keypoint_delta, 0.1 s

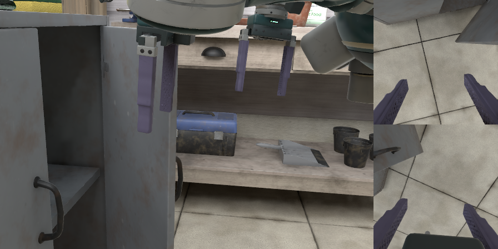R 152 126 754, -8 99 -13, 98 11 19, 80. L -38 123 508, -6 99 10, 24 -8 97, 80. Camera 893, 1 26 96, 100 -3 0

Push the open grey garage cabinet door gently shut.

R505500505488496510487504509 L498510499485502465508498542
